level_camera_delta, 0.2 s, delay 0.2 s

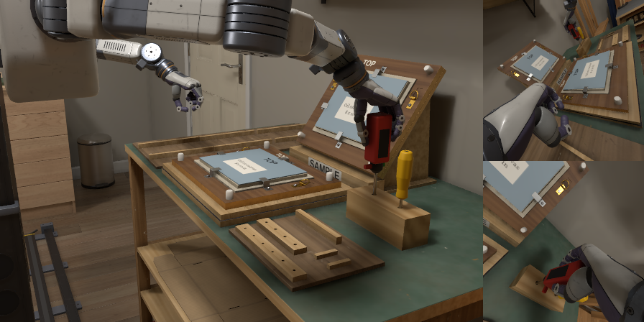R 298 293 1086, 10 99 -14, 90 -3 43, 35, tips 17 21 125, 21 71 125, 4 71 125, -12 70 120, -27 68 110. L -157 332 1540, 19 97 -17, -89 24 38, 5, tips 17 -33 106, 18 -61 108, 6 -43 74, -9 -40 65, -22 -39 59. Base. Camera 493, 0 30 95, 100 0 0

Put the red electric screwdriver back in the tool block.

R500523501500500500485t502547478i500475491m500487496r500494498l500500500 L500500500500500500501t500500499i500501500m500500500r500500500l500500500 B500500500
